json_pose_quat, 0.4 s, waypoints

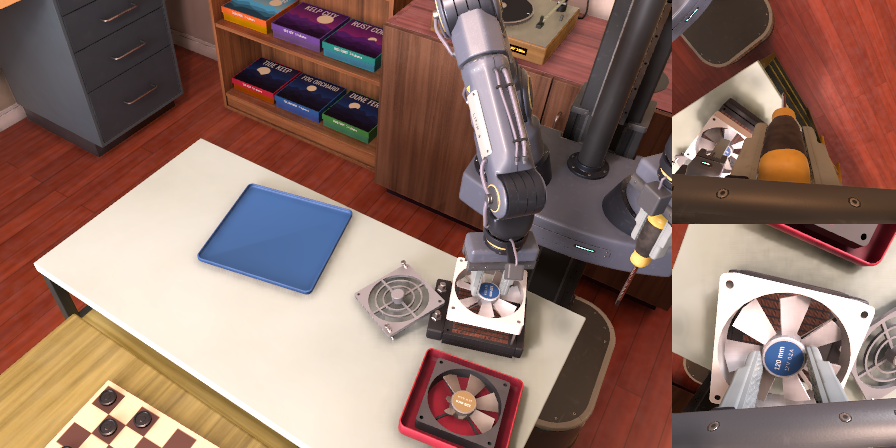R 439 -58 104, 0 0 -100, 55 -84 0, 41. L 400 138 297, 0 0 -100, 64 77 0, 31. Base. Camera 1164 60 963, -60 -36 -72, -51 86 0
{"right": {"position": [0.439, -0.058, 0.104], "rotation": [0.002, 0.959, 0.285, 0.000], "gripper": 0.041}, "left": {"position": [0.400, 0.138, 0.297], "rotation": [0.002, -0.341, -0.940, 0.000], "gripper": 0.031}, "base": [0.000, 0.000, 0.000]}

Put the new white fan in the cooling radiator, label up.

{"right": {"position": [0.439, -0.059, 0.095], "gripper": 0.025}, "left": {"gripper": 0.016}}
